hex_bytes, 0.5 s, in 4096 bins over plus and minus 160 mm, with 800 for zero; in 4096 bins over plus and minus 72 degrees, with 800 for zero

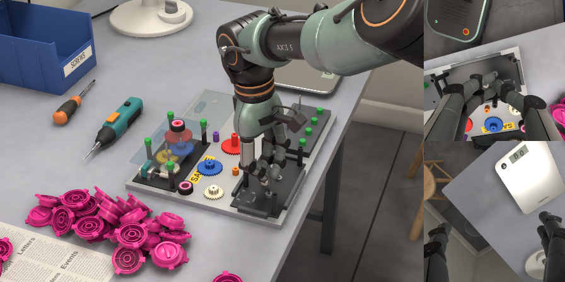R 213 519 1384, 0 100 0, -83 0 -55, 126, tips 0 -75 146, 12 74 147, -12 74 147. L 60 670 834, 11 99 -1, -66 6 -75, 0, tips 0 6 146, 12 -8 147, -12 -4 146. Base. Camera 735, -2 59 81, 100 4 0

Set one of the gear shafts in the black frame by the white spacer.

8008008008008008000008008008008008008008008008007F480183F800800800FFF800800800800800800800800800800800800
